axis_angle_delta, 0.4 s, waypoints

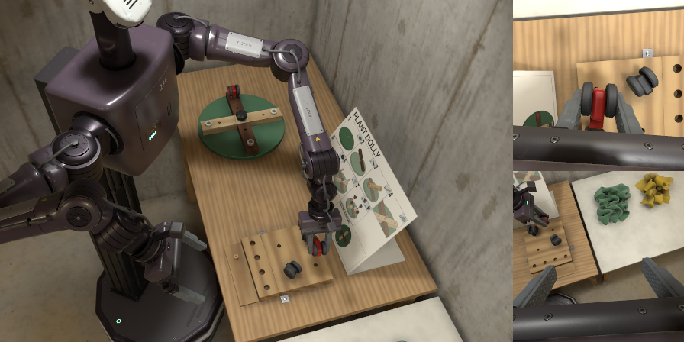R 391 -314 444, 60 24 -76, 41 -91 3, 110. L 582 22 125, 17 -27 -95, -87 -49 -2, 38. Base. Camera 650 -731 1393, -21 58 -79, 93 37 3

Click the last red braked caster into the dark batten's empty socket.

right position: -0.1 0.1 0.0; rotation: -0.96 -0.19 -0.21 0.1
left position: -6.7 7.3 3.2; rotation: 0.68 -0.59 0.44 9.7; gripper: 0.0
base: 0.0 0.0 0.0
